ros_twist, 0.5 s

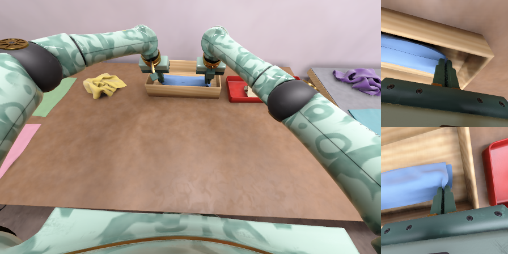R 694 -43 64, 30 2 -95, 1 -100 -1, 3. L 693 174 62, 30 -3 -95, 0 100 -4, 3. Base. Camera 169 4 482, 54 3 -84, 6 -100 0

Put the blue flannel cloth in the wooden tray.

right_twist: {linear: {x: -0.023, y: 0.000, z: -0.051}, angular: {x: 0.01, y: 0.21, z: 0.00}}
right_gripper: {position: 0.003}
left_twist: {linear: {x: -0.022, y: 0.000, z: -0.051}, angular: {x: -0.01, y: 0.22, z: 0.00}}
left_gripper: {position: 0.003}
cmd_vel: {linear: {x: 0.000, y: 0.000}, angular: {z: 0.000}}
